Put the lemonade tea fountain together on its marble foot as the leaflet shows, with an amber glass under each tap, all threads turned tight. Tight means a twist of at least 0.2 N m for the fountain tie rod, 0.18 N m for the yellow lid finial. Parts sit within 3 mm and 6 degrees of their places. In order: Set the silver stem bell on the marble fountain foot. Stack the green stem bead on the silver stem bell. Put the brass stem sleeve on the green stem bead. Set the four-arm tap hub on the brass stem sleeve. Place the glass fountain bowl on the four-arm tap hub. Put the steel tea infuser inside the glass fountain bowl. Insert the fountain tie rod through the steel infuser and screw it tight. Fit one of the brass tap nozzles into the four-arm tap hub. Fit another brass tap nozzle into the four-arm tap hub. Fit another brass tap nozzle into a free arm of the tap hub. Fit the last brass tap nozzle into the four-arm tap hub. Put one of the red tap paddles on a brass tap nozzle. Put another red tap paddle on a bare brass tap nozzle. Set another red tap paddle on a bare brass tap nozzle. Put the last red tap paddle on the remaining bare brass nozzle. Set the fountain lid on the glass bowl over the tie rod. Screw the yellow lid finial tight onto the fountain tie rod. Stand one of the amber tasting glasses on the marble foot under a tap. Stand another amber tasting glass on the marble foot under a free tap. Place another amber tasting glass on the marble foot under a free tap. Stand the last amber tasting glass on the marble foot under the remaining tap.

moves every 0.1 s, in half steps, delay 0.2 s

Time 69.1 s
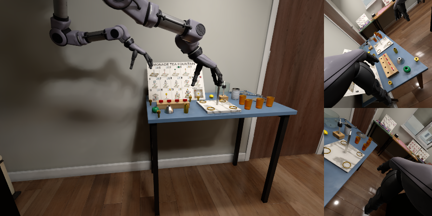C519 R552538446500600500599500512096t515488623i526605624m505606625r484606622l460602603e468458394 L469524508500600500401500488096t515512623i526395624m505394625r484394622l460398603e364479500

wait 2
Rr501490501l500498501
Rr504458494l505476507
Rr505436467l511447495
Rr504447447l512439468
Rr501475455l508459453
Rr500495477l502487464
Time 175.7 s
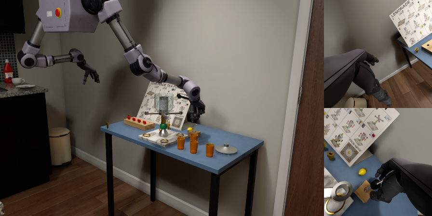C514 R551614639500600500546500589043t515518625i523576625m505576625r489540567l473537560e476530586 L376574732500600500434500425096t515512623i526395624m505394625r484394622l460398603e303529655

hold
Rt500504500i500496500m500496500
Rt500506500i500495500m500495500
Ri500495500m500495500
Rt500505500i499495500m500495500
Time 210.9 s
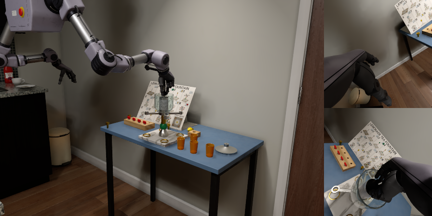C514 R504573630501600498521501598034t515522624i523571625m505571625r489540566l473538560e438524556 L334574729500600500434500425096t515512623i526395624m505394625r484394622l460398603e262529653

R500498500500388502500
R500498500500386502500
R498498500500394502500
R496494502498430504500
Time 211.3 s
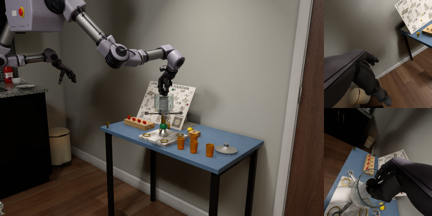C514 R504573630501600500437501578034t515522624i523571625m505571625r489540566l473538560e452516581 L334574729500600500434500425096t515512623i526395624m505394625r484394622l460398603e262529653

hold
hold
R500500498
R500500500500500500500i500498500m500499500
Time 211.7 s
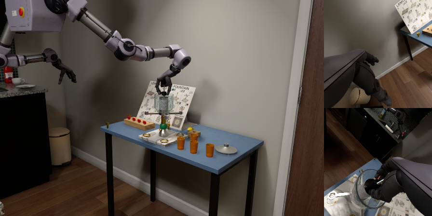C514 R504572630500600500411500546034t515522624i523571625m505571625r489540566l473538560e455512592 L334574730500600500434500425096t515512623i526395624m505394625r484394622l460398603e262529653

Rt500504500i500495500m500496500
R500500500500502500500
Ri500495500m500496500
Rt500498500i500495500m500496500
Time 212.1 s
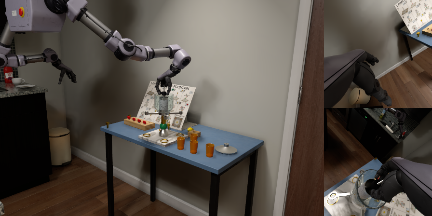C514 R504572630500600500411500546032t515523624i522569625m505570625r489540566l473538560e455512592 L334574729500600500434500425096t515512623i526395624m505394625r484394622l460398603e262529653

R500500500500502500500i500495500m500496500
R500500500500510500500i500495500m500496500
R502500500500544500500i500499500m500495500
R502502498500582500500m500495500
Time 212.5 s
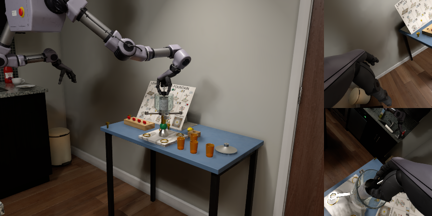C514 R504572630500600500412500548026t515523624i522563626m505564625r489540566l473538560e455512591 L334574730500600500434500425096t515512623i526395624m505394625r484394622l460398603e262529653

R500502498500604500500m500495500
R500500500502610500500t500504500i500496499m500498499
R502500500502610500500t501511498i499492498m500495497r500500498l500500498
R502500498502612498500t501517496i499489497m500492496r500500497
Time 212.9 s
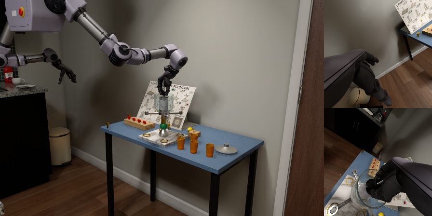C514 R504573630500600499445501583025t515523624i522564626m505562626r489540566l473538560e450518575 L334574729500600500434500425096t515512623i526395624m505394625r484394622l460398603e262529653

R500500500502614498500t501517496m500491496l500500497
R500500500502614498500i499488496m500490496r500500497
R502500500502614498500t502516496r500500497l500500498
R502498500500612498500t503516496l500500498
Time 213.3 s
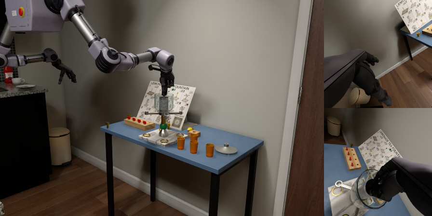C514 R504573630499600499520501598020t514527624i522562626m505561625r489540563l473538558e439524556 L334574730500600500434500425096t515512623i526395624m505394625r484394622l460398603e262529653

R500500500500612498500r500500497l500500498
R500500500498614498500
R500500498498612498500r500501497l500501498
R500500500498612500500
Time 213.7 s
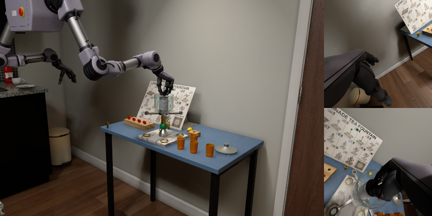C514 R505573630499600500585501553020t514526624i522561625m505561625r489540560l473538555e424534563 L334574730500600500434500425096t515512623i526395624m505394625r484394622l460398603e262529653

R498500500498614500500
R498500500498614500500m500491496r500501499l500501498
R498500500498614500500
R498500502496612500500
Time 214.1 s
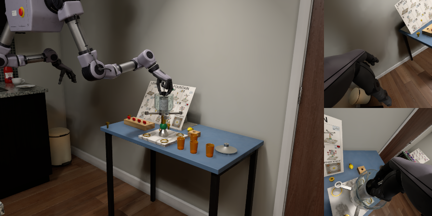C514 R505573630499600501597501477020t515526624i522561625m505561625r488541557l473539553e418537584 L334574729500600500434500425096t515512623i526395624m505394625r484394622l460398603e262529653

R498498502496614500500t503517495r500501499l500501499
R498498502498606500500
R498498502498568500500
hold
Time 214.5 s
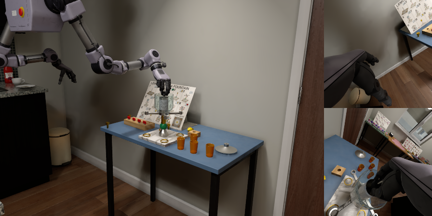C514 R505573629500600500550500413020t514526624i522561625m505561625r488542557l472540551e426530603 L334574729500600500434500425096t515512623i526395624m505394625r484394622l460398603e262529653

hold
hold
Rt502513497i499491497m500493497
Rt501504499i500497499m500498499
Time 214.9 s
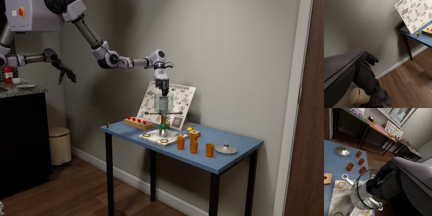C514 R505573629500600500522500402020t515527624i522562625m505561625r488543556l472540551e431526609 L334574729500600500434500425096t515512623i526395624m505394625r484394622l460398603e262529653

R500498504500498500500t500499500i500501500m500501500
hold
R500500502500498500500t500499500
R500500502500492500500t500499500i500500499m500500499
R500500502502456500500t500497500i500502499m500502499
R500500502502418500500t500494500i501507499m500508499r500499503l500499502
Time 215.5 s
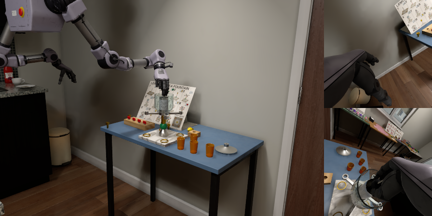C514 R505573630500600499523499403023t515525624i522564626m505563626r488543556l472540551e431526609 L334574729500600500434500425096t515512623i526395624m505394625r484394622l460398603e262529653

R498500500500396500500t500495500i501509499m500509499r500498506l501498505
R500500500500392500500t500498501i501506501r500497507l501497506
R500500498500388500500t500501500m500502500r500499506l500498506
R500500498500388500500i500499501r500500504
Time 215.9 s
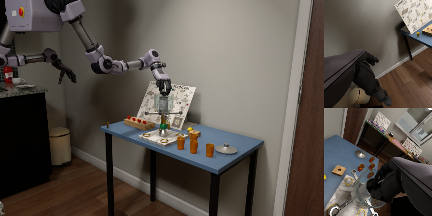C514 R505573630500600500566501425034t515521624i523570625m505570625r488541558l472539553e423533600 L334574730500600500434500425096t515512623i526395624m505394625r484394622l460398603e262529653

R500500500500388500500t500502500r500500503
R500500500502390500500l500500501
R500500500502388500500
R500500500502388500500
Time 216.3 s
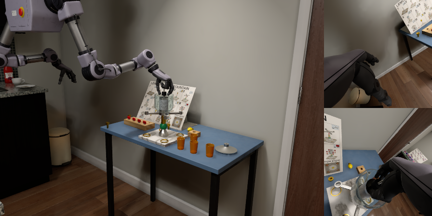C514 R505573630499600499600501495035t515522624i523572626m505572625r489540565l473537559e418537581 L334574730500600500434500425096t515512623i526395624m505394625r484394622l460398603e262529653

R500500500502390502500
R500500498502388502500
R500500498502388502500
R500498498502390504500
